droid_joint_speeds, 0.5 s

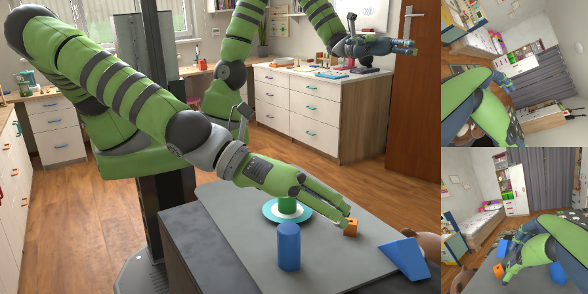R joints 7 51 25 87 -13 -8 18, 810 27 62, 18 71 -68, 98 -5 20, 43, tips 15 13 146, 23 70 144, 6 70 144. L joints 36 -1 -7 134 115 61 -59, 537 414 258, 67 -73 9, -74 -66 14, 118, tips 15 27 141, 23 -110 144, 6 -110 144. Torso joints 444. Camera 1176 -299 364, -86 36 -36, 42 91 -8

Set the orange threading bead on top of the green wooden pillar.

[0.01, 0.01, 0.02, -0.01, -0.02, 0.02, -0.01, 0.63, 0.000, 0.000, 0.000, 0.000, 0.000, 0.000, 0.000, 0.000, 0.000, 0.00, 0.00, 0.00, 0.00, 0.00, 0.00, 0.00, 0.00, 0.000, 0.000, 0.000, 0.000, 0.000, 0.000, 0.000, 0.000, 0.000, 0.000]
